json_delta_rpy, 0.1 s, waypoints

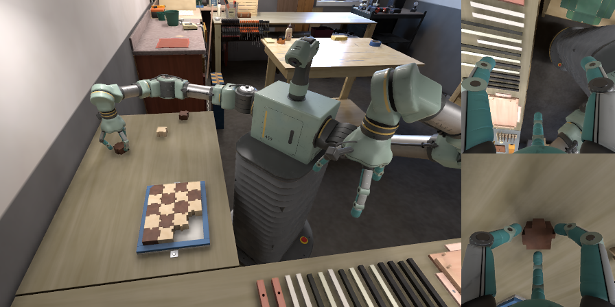R 489 -566 34, 0 0 -100, -92 39 0, 62, tips 0 -39 147, 34 19 147, -34 19 147. L 318 310 291, 0 0 -100, 0 -100 0, 142, tips 0 82 147, 71 -41 147, -71 -41 147. Base. Camera 802 347 703, -58 -49 -64, -66 75 3

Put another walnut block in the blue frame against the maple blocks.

{"right": {"position": {"x": 0.2, "y": -0.1, "z": 0.3}, "grip": 0.27, "thumb": {"thumb_x": 0.0, "thumb_y": 12.3, "thumb_z": 0.0}, "index": {"index_x": -10.9, "index_y": -6.0, "index_z": 0.0}, "middle": {"middle_x": 11.2, "middle_y": -6.1, "middle_z": 0.0}}, "left": {"position": {"x": -0.1, "y": -0.2, "z": 0.1}, "rotation": {"roll": 0.0, "pitch": -0.1, "yaw": 0.0}}, "base": {"forward": -0.4, "left": -0.5, "turn_left": 0.0}}
